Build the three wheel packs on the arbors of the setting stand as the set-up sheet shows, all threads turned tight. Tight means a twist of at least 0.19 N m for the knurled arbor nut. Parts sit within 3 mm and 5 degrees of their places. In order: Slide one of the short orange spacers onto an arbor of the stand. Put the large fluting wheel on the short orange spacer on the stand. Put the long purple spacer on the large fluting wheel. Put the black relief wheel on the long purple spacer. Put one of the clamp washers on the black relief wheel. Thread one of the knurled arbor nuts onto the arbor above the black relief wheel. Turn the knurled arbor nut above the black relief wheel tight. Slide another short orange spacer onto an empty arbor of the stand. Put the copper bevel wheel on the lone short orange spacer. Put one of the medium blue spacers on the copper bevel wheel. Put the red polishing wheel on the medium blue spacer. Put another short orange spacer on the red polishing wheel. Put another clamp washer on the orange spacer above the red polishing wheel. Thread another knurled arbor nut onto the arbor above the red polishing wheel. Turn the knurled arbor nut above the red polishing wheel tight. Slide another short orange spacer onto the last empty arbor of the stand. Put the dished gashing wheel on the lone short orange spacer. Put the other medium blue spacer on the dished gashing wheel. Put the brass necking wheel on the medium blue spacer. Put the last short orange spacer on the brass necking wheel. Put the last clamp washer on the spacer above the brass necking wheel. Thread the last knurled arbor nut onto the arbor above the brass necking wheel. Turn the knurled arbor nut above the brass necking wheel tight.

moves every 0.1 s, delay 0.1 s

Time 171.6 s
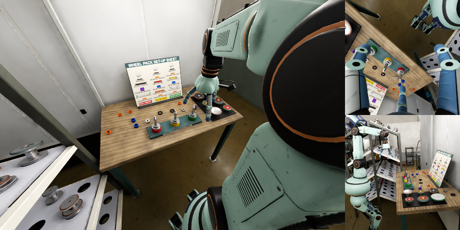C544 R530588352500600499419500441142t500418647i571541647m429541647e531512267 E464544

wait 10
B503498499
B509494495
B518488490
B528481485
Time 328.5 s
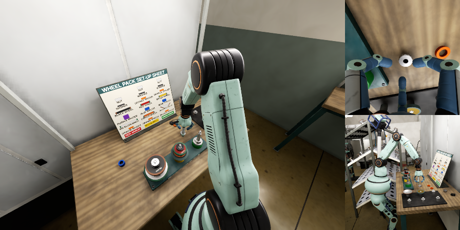C544 R516665377500600499514501599047t500468633i527516633m473515633e522536322 E464544

R500504501
R500500500
hold
R500501500t500505500i496497500m504498500
R499510501
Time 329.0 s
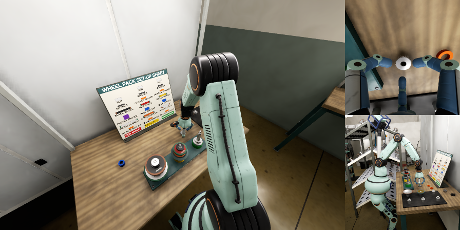C544 R516668378500600500509500600047t500468633i527516633m473515633e522538325 E464544

R498518502i495498500m504498500
R499515502t500506500i495498500m504498500
R499508501i495498500m504498500
R500503500t500499500i500499500m504498500
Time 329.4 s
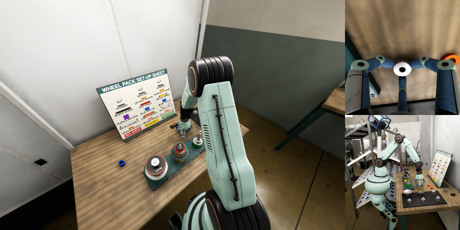C544 R516674379500600500509500600036t500474633i522513633m477513633e522541328 E464544

R500502500t500500499i498498499m501499499
Rt500502498i496497497m504497498
Rt500505497i493496496m506496496
Rm506497497
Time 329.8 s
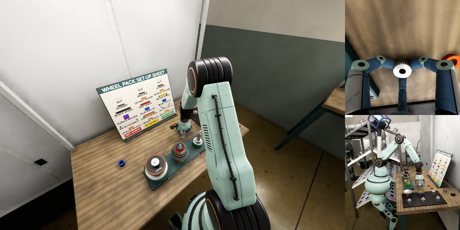C544 R515675379500600500509500600034t500474632i521512632m479512632e521542328 E464544

Rt500503499i495497498m504498498
R500498499i496497499m503498499
R499488496500496500500
R498476492500491500500
R497469483500486500500
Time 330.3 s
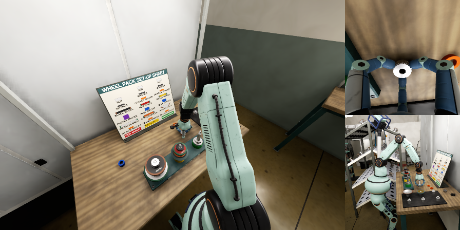C544 R515673378500600500507500600034t500474632i521512633m479512632e522540327 E464544

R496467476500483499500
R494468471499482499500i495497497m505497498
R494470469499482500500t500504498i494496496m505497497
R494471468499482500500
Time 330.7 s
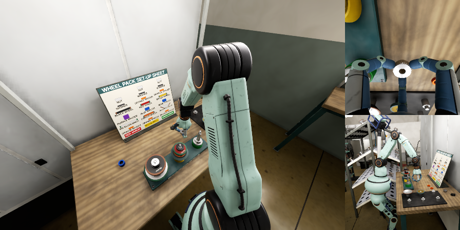C544 R513659368500600500483500598034t500474632i521512633m479512632e522529314 E464544

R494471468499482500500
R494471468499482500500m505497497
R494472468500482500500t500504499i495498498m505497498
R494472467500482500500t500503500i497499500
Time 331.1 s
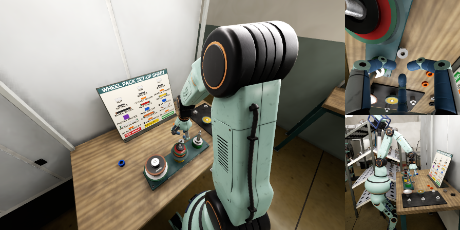C544 R511646354500600500456500590024t500478631i516509629m483510630e524520297 E464544

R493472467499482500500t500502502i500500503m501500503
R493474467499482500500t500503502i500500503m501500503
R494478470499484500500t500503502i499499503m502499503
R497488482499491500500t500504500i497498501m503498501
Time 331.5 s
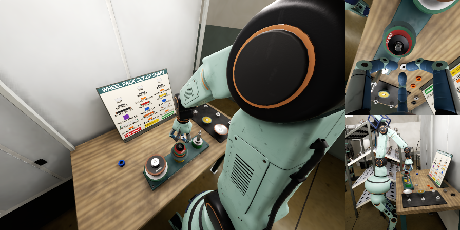C544 R508634340500600501433499574020t500481632i515509631m485509632e529514278 E464544

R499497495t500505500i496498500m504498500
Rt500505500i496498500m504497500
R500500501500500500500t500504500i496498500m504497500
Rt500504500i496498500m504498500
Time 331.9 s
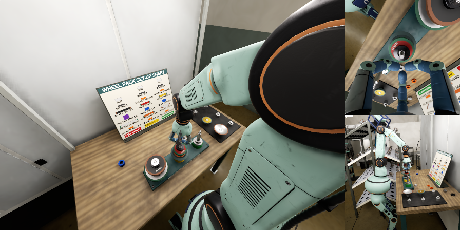C544 R507631335500600500428500569010t500487633i511507632m489506633e531513272 E464544

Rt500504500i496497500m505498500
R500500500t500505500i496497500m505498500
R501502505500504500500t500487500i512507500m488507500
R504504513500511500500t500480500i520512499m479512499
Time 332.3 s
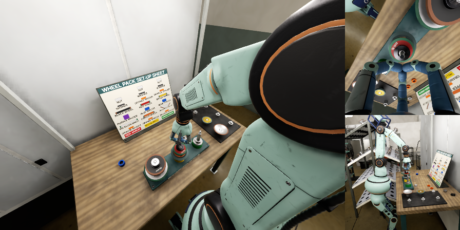C544 R508631335500600501427499569000t500492633i507504633m493504633e531513272 E464544

R506508519500515500500t500479501
R506513521500517500500
R506516521500518500500
R506517521500518500500t500498500
